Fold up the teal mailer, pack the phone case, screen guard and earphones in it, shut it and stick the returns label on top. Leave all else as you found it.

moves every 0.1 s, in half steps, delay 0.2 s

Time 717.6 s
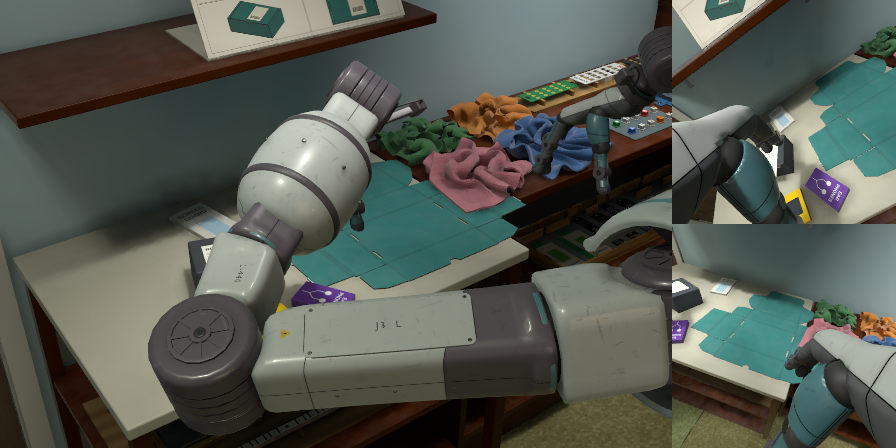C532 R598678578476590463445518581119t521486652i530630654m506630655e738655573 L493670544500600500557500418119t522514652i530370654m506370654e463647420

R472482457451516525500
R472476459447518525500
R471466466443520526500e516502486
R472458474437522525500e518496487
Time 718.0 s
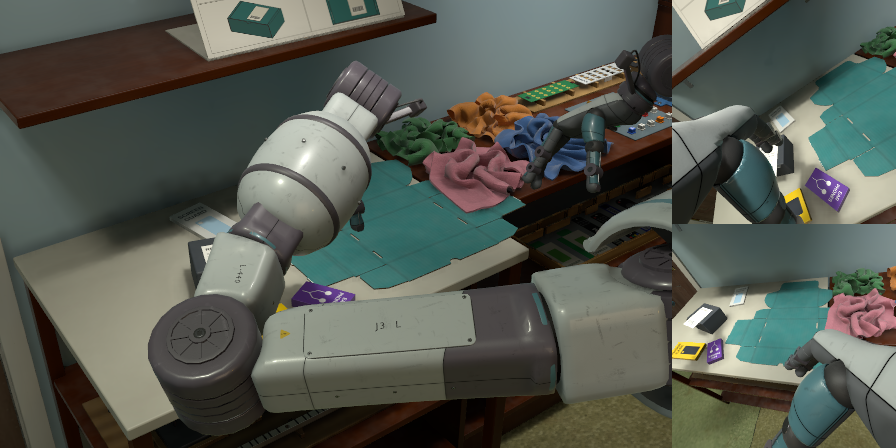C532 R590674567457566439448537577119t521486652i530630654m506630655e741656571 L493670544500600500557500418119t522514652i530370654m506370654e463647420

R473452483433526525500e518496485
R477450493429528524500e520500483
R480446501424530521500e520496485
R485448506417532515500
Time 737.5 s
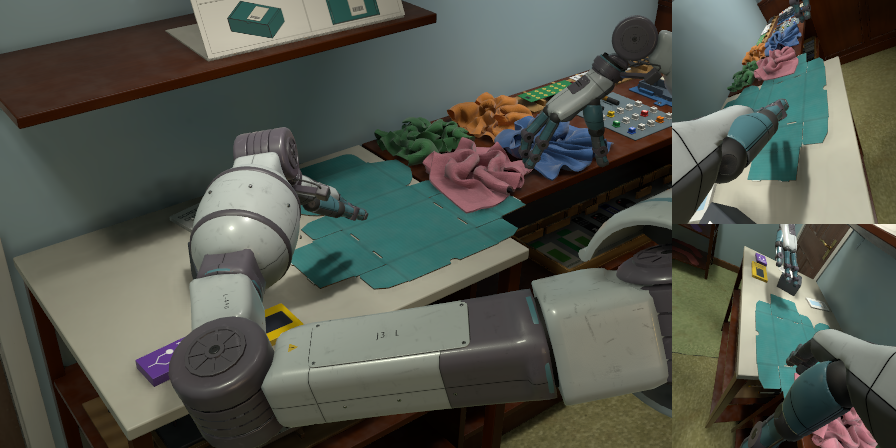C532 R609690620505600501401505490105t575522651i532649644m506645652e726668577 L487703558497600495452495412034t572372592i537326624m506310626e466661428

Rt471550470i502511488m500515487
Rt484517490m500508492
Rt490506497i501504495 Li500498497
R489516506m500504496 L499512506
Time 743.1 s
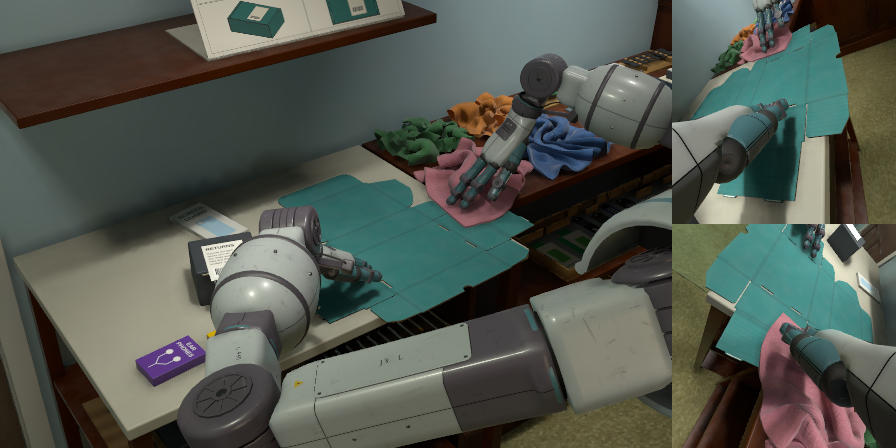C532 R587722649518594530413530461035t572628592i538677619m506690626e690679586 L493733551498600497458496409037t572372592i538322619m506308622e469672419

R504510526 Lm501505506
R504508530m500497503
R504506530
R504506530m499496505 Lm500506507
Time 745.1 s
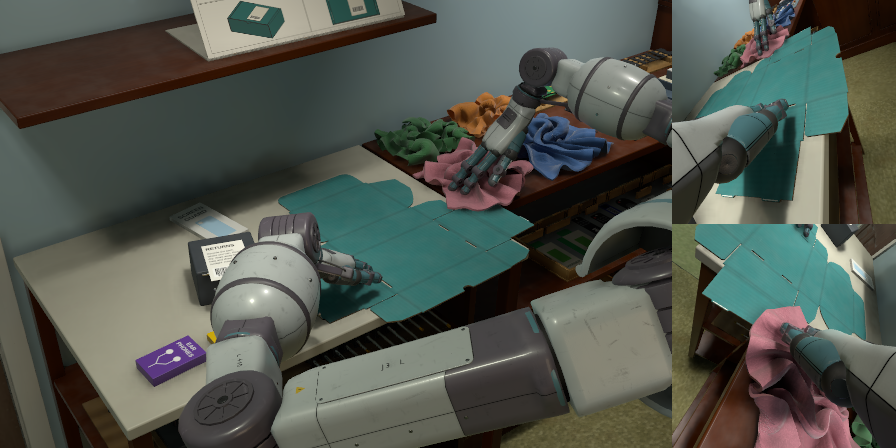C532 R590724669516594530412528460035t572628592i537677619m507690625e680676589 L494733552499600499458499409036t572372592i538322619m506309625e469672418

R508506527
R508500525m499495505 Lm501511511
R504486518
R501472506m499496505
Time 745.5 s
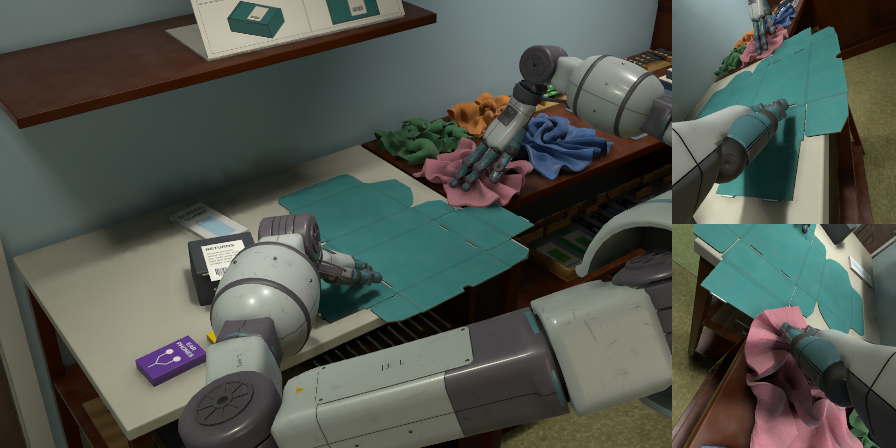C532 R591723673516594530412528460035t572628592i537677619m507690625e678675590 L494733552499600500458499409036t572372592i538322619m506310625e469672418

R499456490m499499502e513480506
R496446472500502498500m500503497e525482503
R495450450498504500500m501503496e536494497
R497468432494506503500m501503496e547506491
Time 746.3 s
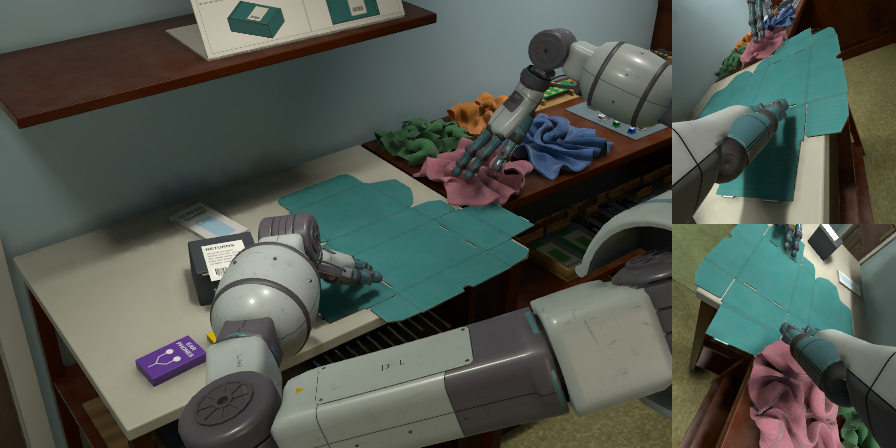C532 R591711656517595525409525466035t572628592i537677619m506689626e688672589 L494733552499600500458499409035t572372592i538322619m506310625e469672418

R493534406480520513500
R491532408482518513500
R492534416483516510500
R492538428485514510500
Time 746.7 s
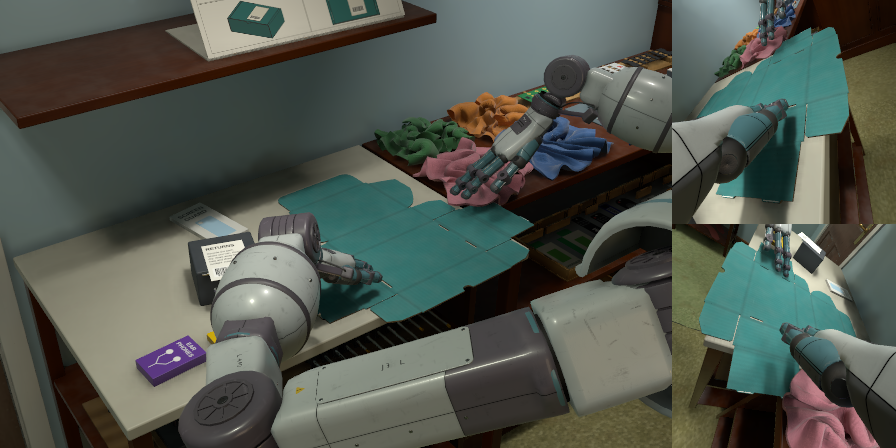C532 R589718633509599508403511479035t572628592i537677619m506690626e702682582 L494733552499600500458499409035t572372592i538322619m506310626e469672418

R491552451491508505500
R492560469e510520484
R492554485498500500500
R498538498 Lm502511511
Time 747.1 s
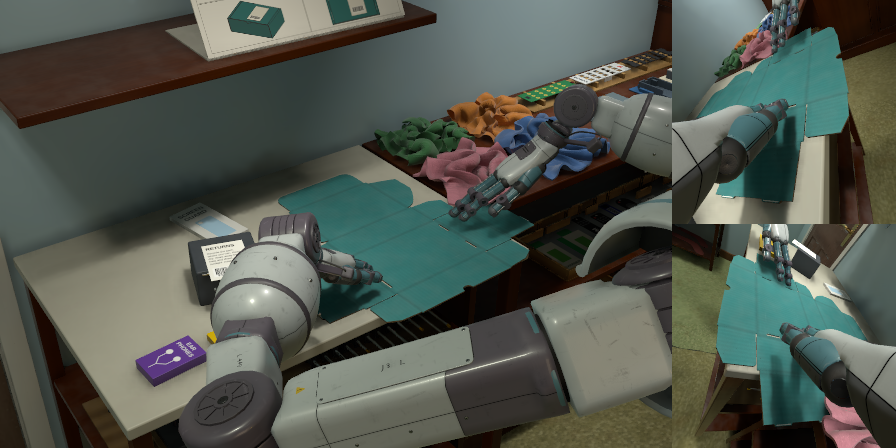C532 R587729621506600501401506485035t572628592i537677619m506690626e708688577 L494733552499600500458499409035t572372592i538322619m506310625e469672418

R500522502
hold
R498510500m499496505
R498508500499500494500m499495506
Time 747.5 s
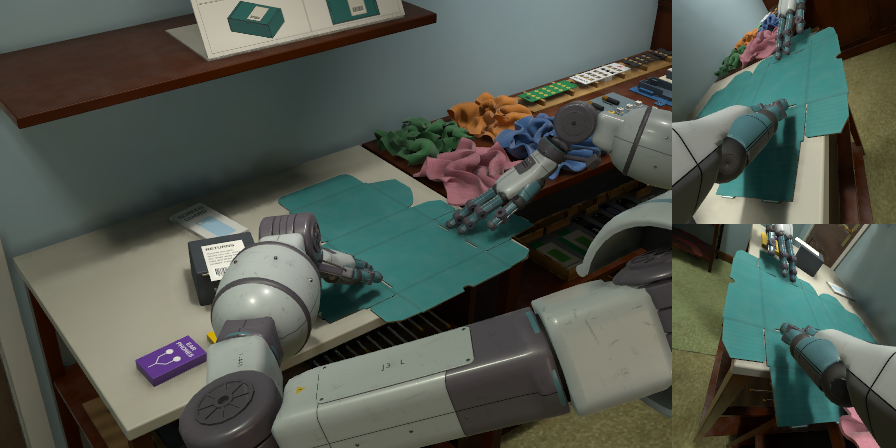C532 R587733620503600501401503485036t572628592i537677619m507693622e709690575 L494733552499600500458499409035t572372592i538322619m506311626e469672418

R499508494 L499514492m502510511
R503508481m499494507 L499512480490502501500
R506508467 L502512467490504501500m502511512
R508508458499502494500m503493508 L503512461490504503500
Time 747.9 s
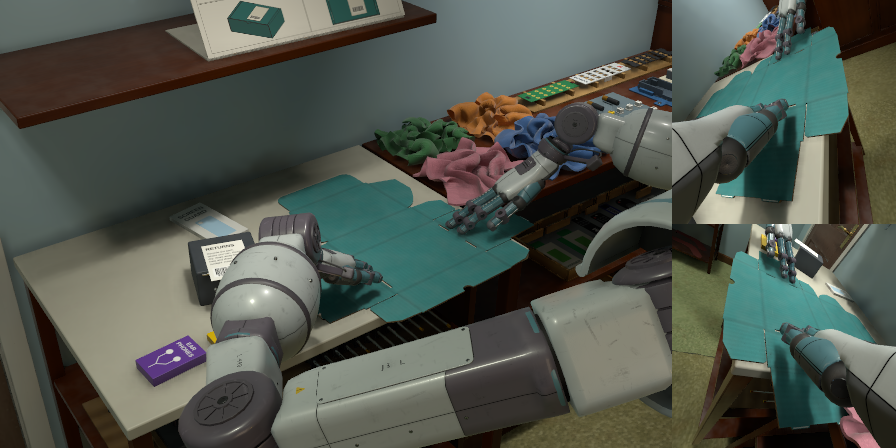C532 R587733620502600501401502485036t572628592i537677619m505692623e709690575 L494733551499600499458499409036t572372592i538322619m506310625e469672418

R508508458 L503512461490504503500
R511508460501500492500m505493509 L501512464
R509508460m505492509 L503512463490504501500
R509508460499500492500 L503512461
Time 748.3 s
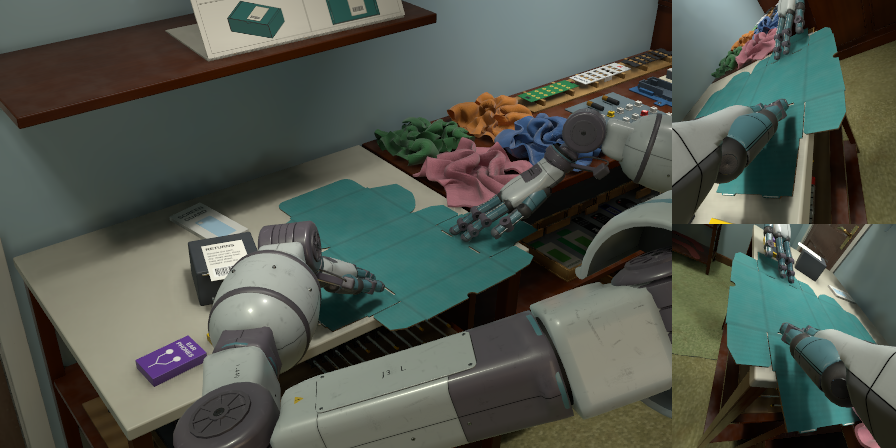C532 R588733611502600501401502487036t572628592i537677619m503692623e714690573 L494733544498600499456499410036t572372592i538322619m506309625e468671412

R510510458m506493508 L503512461m503511512
R510510458499500492500m506491509 L503512463490504503500
R509510464 L502512467m502511511e496486488
R505510479m505491510 L501512480m502512512
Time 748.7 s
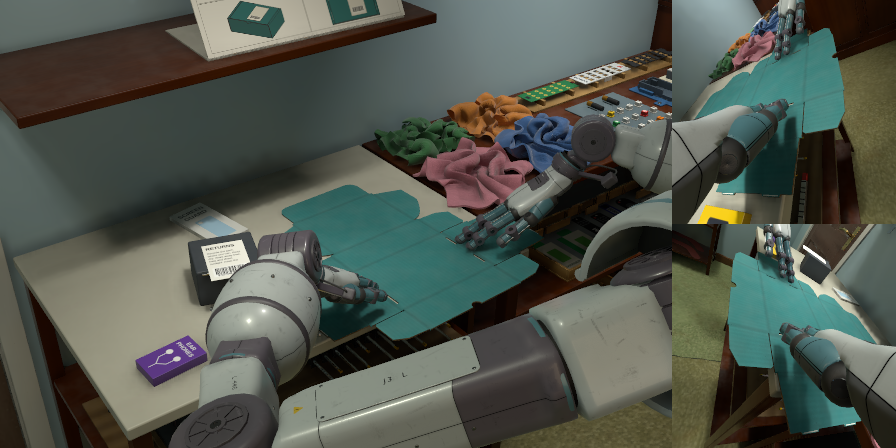C532 R590733602502600501401502490036t572628592i537677619m505691624e720689570 L495733537498600500455499411036t572372592i538322619m506310625e468668403

R503510494m504491510 Lm502512512
Lm502511511
hold
R501510496499498492500m504490510 L497512494m502512511
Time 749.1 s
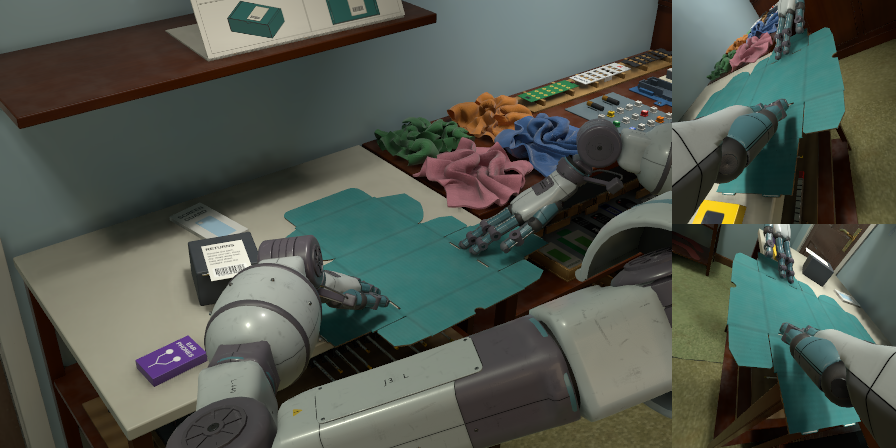C532 R591732599502600501401502490035t572628592i537677619m507691625e721689569 L495733535498600500454499411035t572372592i538322619m507310626e468667402

R504508485499500492500 L497512490490504501500
R507500479499502492500 L494502489490506503500
R506474487m503491509 L495478491m501512512
R504454501 L502460498492502503500m500512512
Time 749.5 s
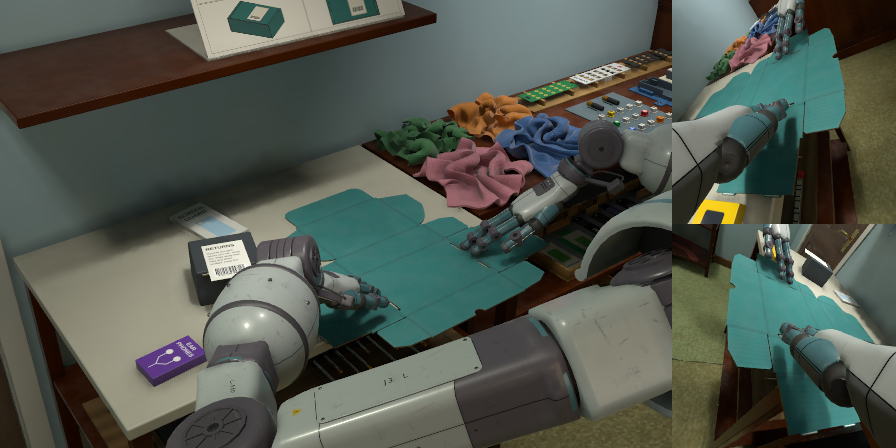C532 R591732598501600500400501491034t572628592i537677619m508689626e722689569 L495733534499600500453499412035t572372592i538322619m507311625e468667401

R500456528497496494500m499499502 L513470504502500502500m500509508
R497472553496494499500m497506494 L523492509512498502500m499495495
R497484579492492503500m497508492e467492521 L536514513525496503500m499490491
R497490597491490505500e457494524 L547522520533494502500m498488489
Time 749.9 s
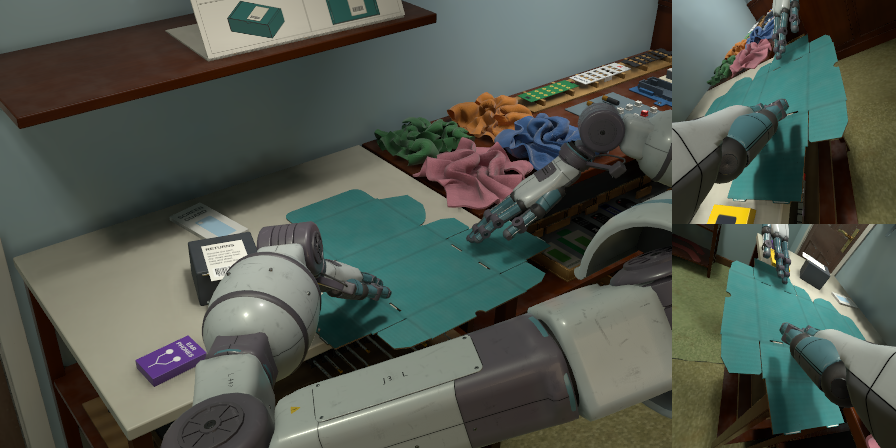C532 R592724602504600499401503489032t572628592i537677619m509683632e720686572 L497727534497600502453501412029t572372592i538322619m508323637e468665400

R497490607491488507500m499503497 L550526523536494501500m499493493
R494494606491490507500m499501499 L550528527538494501500
R490492606491490505500 L550528529539494503500
R484496603492492503500 L553526531539496503500
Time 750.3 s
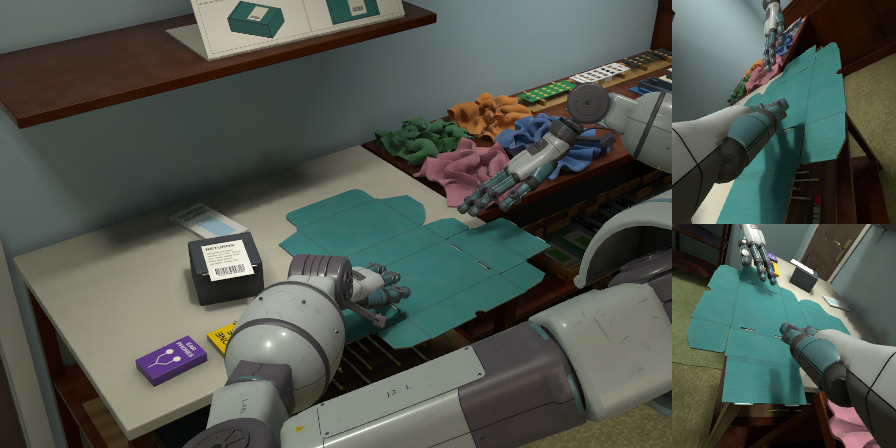C532 R591721624498600491402497481035t572628592i537677619m507689626e709686577 L507732540495596527457522413035t572372592i538322619m506311626e471670394

R469502599494494499500 L551528533539496503500
R458510591495496497500 L543530532535496503500e545588490
R452516573497496494500 L525534521527498504500e541570488
R457524556499498494500 L510538511519498505500e537556487
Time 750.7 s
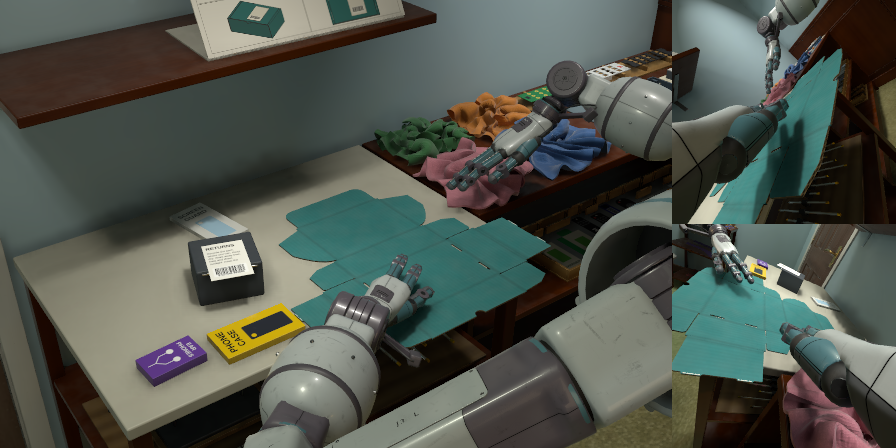C532 R585721644497599484403494476035t572628592i537677619m506689626e687684584 L518738549492586551460544420035t572372592i538322619m506310626e478686392

R465538539501498494500 L503546506515500508500e537556487
R473544524501500494500 L499548504513500508500e535552489
R485530510 L498532502
L498514500503500504500i500499499
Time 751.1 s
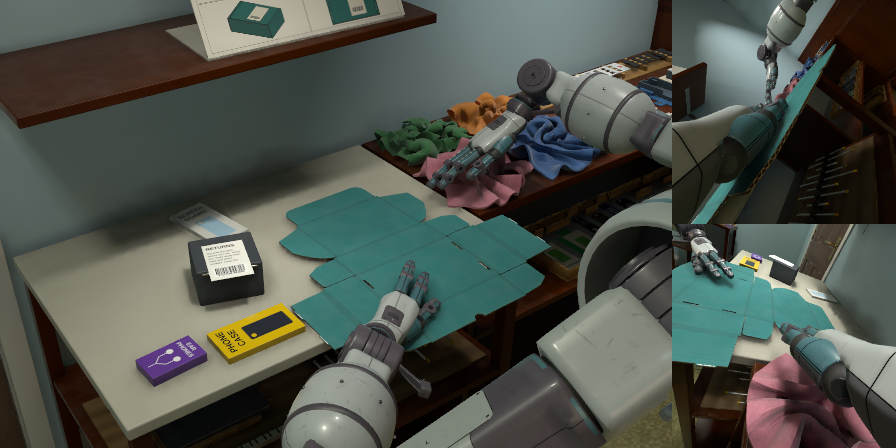C532 R577728653501598482403496474035t572628592i537677619m506689626e669681588 L518746551489579561458552425034t571371591i538322619m506310626e485697390

hold
R500502500502500500500
R498502500 Lm500501502
Lt503502502i501502502
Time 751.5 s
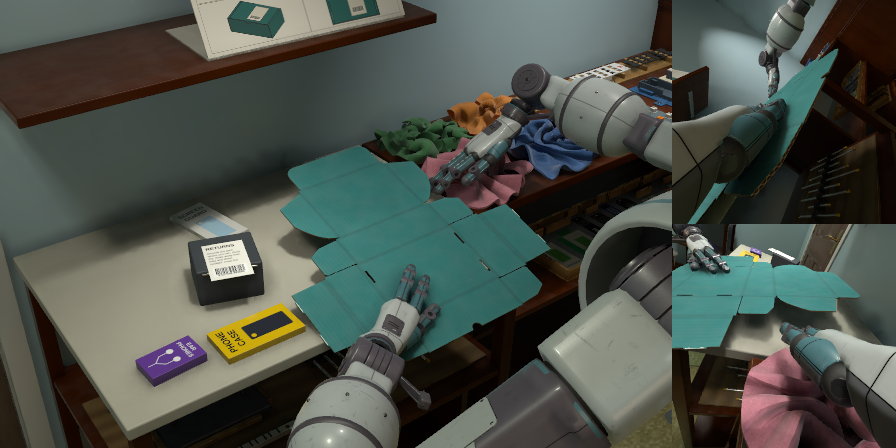C532 R577729654502599483403497474035t572628592i537677619m506689626e669681588 L518747551489577563458553427035t570371591i537320617m506310625e486699389

R498502502 Lm501502502
R496502503 Lt504503502
Lt505503502i500503502
Li500504503
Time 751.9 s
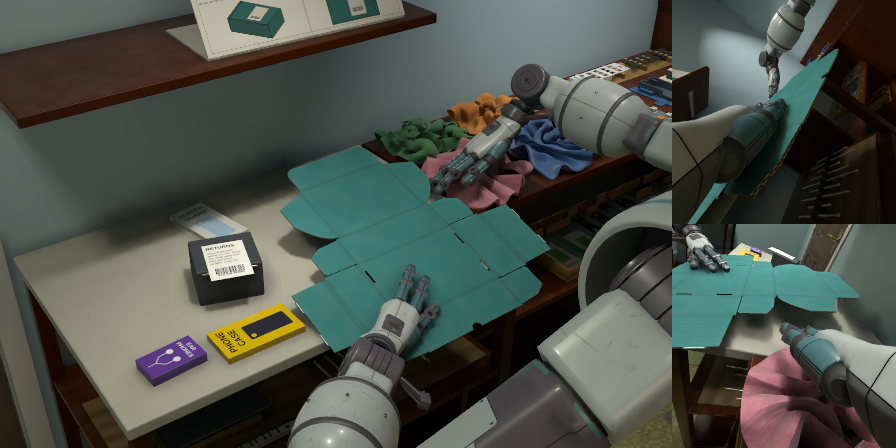C532 R576730654502599483403498474035t572628592i537677619m506689626e669681588 L519746551489577563458553427035t570371591i538321617m506310625e486699389

Lt504503503i500505504
R500502500 L498508500t505503503i500502502m500502502
R481514491499500504500
R452528476495500511500 Lt505503502
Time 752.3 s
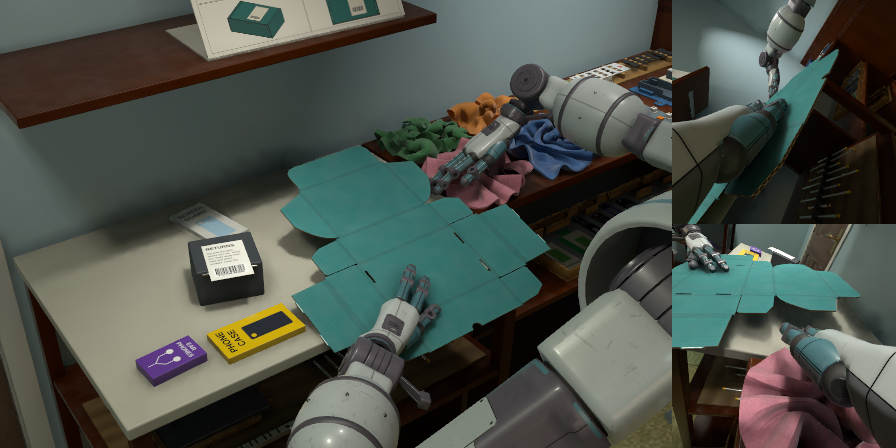C532 R576730654502599483403498474035t572628592i537677619m506689626e668681588 L519746551489577563458554427034t571371591i538322617m506310625e486698389

R433534467494500513500 L498510500494500503500t501502502
R433528465494500515500e474524485 Li501502503m500502503
R445518469496500513500 L500508498490498499500
R465510479497500508500 L501508494483498494500t502502502i500503504
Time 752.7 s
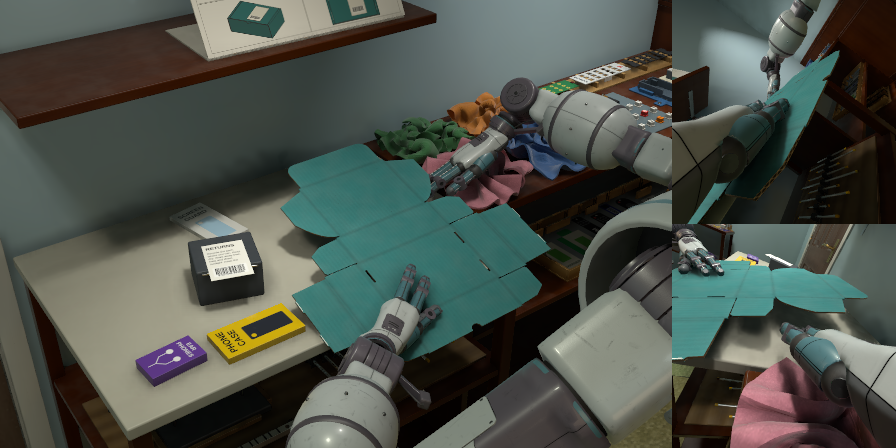C532 R563735648493598479404488474035t572628592i537677619m506689626e663686585 L519746551490578562458553427036t574372592i538322617m506310625e486698390

R480506489 L503506494474500489500t501501502i500504505
Ri501499501 L503506494470500486500t503502502i500505506
R498502502 L505506491468500484500i500506507
L507508491465498483500t501501501
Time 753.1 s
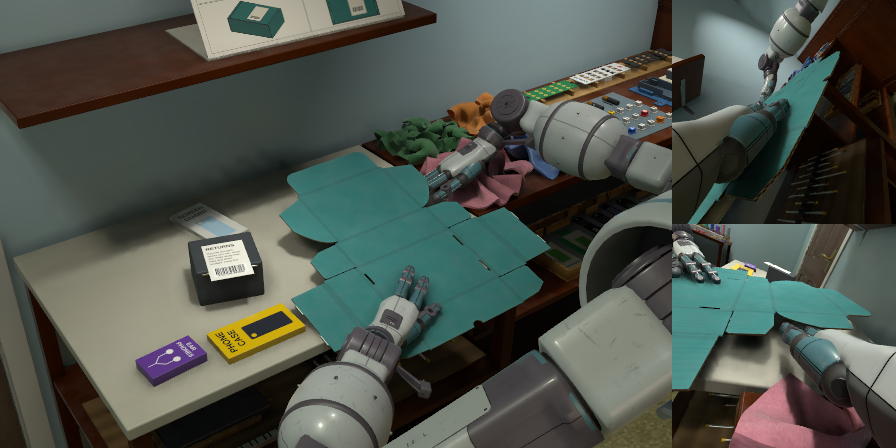C532 R558736644490597478405484475034t572628592i537677620m506689626e661688584 L520746549497585552463547420037t574373593i538322618m506310625e480689393

Ri500500501 L511512492467496480500m501503504
L518520496469492478500
Ri500501499 L520524497468490476500t498498499m501504505
Ri501502498 L522524499468490476500t497498498i500506508m500504504
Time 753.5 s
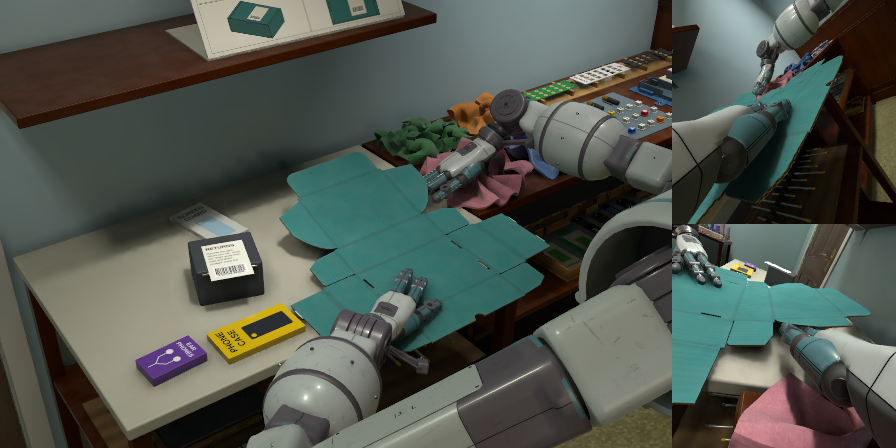C532 R558737644490597478405484475034t572628592i537676621m506689626e661688584 L523746547509592539470540413039t575374594i538322618m507308623e475683397

L516524498473494483500t497498498m499505506
Ri501502497 Lt496498499i499508509m498507508
Ri501501499 Lt494497500i499507509m498509510
Lt498499500i499508509m498510511
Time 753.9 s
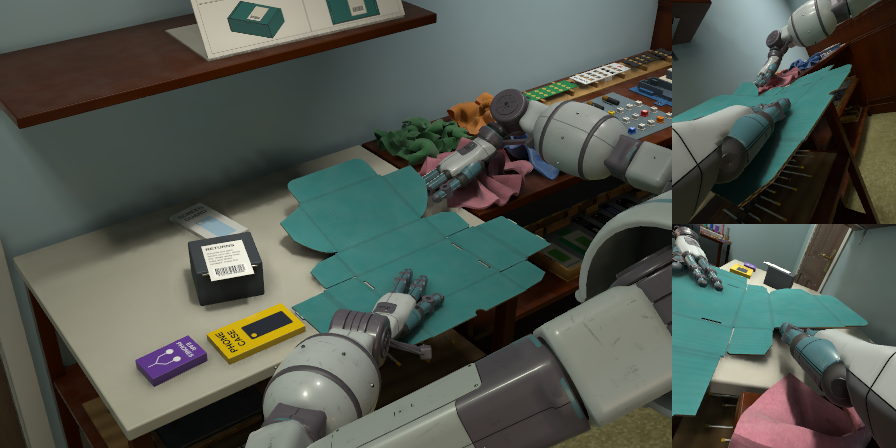C532 R558736644490597478404484475035t572628592i537677620m506689626e661688584 L527747546523592532480536409040t575373592i539320617m508304618e475683399

R498500502i501502498 Li499507508m497510512
R486504516503492510500i501499501 Lt501500500
R469510537507484521500i501498502 L500522500480500503500i499507508m497511513
R464506533506480525500i500498501 Li499508509m497512514
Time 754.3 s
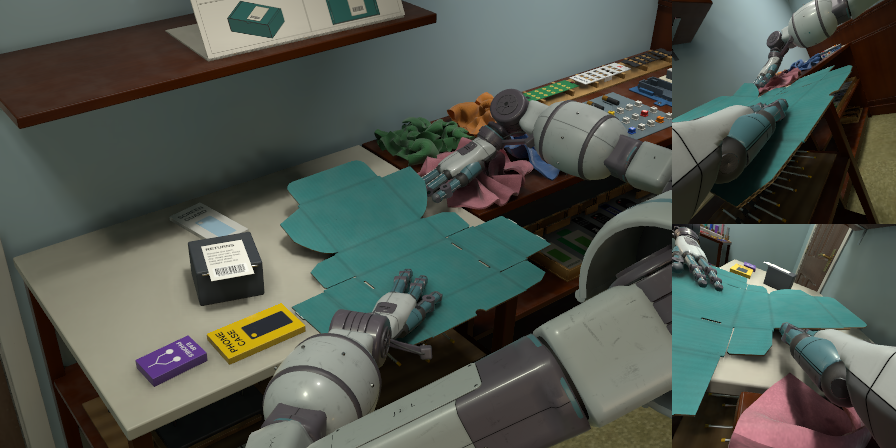C532 R558737645489597478405484474035t572628592i538678619m506689626e661688584 L527747546523592532480537409038t572372592i538320617m507305618e475683399

R474494514505482524500i500501498 Lt499500500i499509509m497513515
R489478491505486524500i500503496 Lt501500500m497513515
R502466473504486526500i501505494 Lt499500500i498510510m497514516
R516468453501488522500i502505494 Lt500499500i498511511m497515517
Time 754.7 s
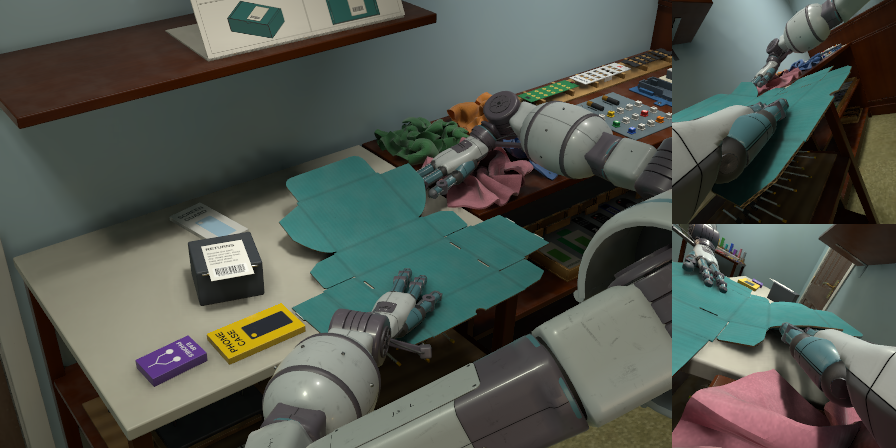C532 R552735649472594480415467460034t572628592i536675622m506689626e650685584 L527746547522592532480537409038t572372592i538321617m507306619e475683400

R528474438498490516500i503504495 Lm497516517
R537486428497488510500e582548479 Li499511511m497517518
R541498428497486506500i504501498e572536480 Li499511511m497518519
R546510435502484502500e566528481 Lt501501500i499511512
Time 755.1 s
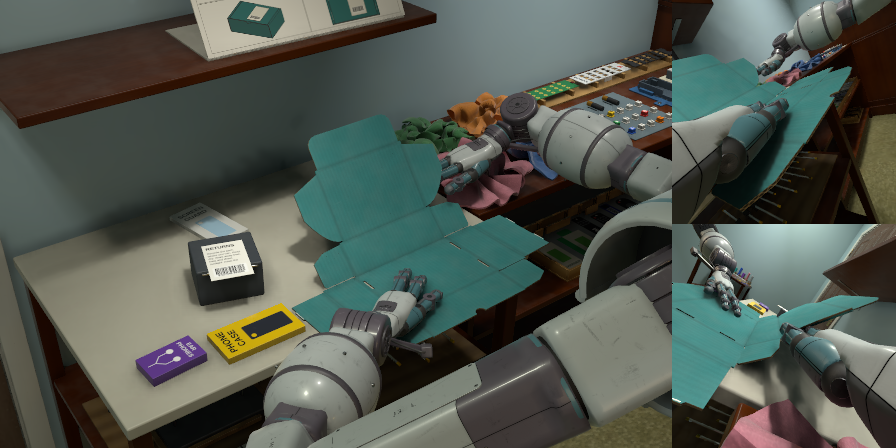C532 R556729639463590478422457455036t572628592i536679617m506689626e661693581 L527746547522592533481537409037t573372592i537323619m506307621e475683399

R549516445511484494500i505500500e567520485 Li499510511m498519519
R552516452521488489500i505500499e575510488 Lt499500500i499510511m498520520
R553510460528492486500i505500500 Li499509510m498521521
R541506474525496489500i504499502
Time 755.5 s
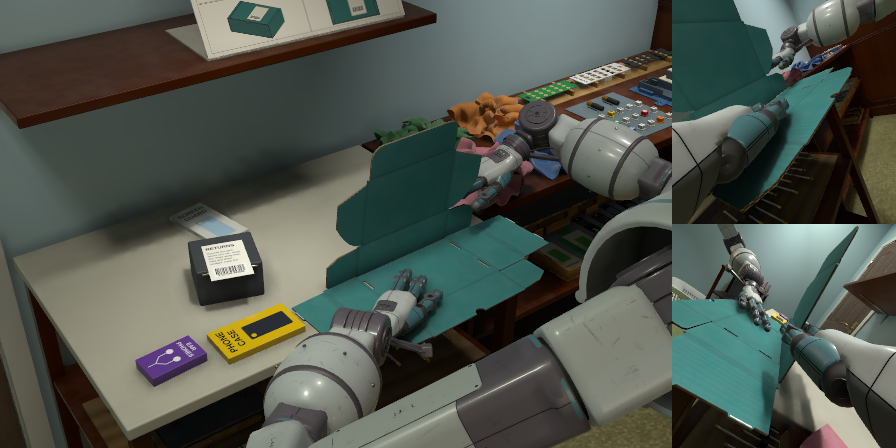C532 R567731624468593482426463444037t572628592i537682613m506689626e681700576 L527746547522592533481537409036t573372591i537323620m506308622e475684399

R522506487513498494500i504497503 Li500509508m498521521
R499504504498498500500 Li500510510m498521521
R476502519487496506500i504495506 Li500510509m498521520
R460502530479498511500 Li500507507m498519519
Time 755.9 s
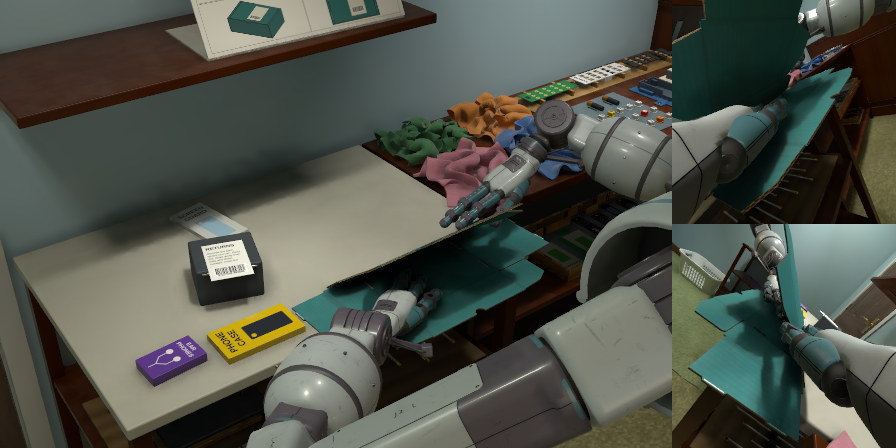C532 R573731620472596492424473441037t572628592i538681614m506689626e690700575 L527745547522592533481538409035t572372591i537324622m506309624e475683399

R450500535473502512500i501496506
R471494536476506505500i500496505 Li500506506m498519519
R503488538485510496500i499497504 Li500506506m498520519
R540478543492514485500i499498503
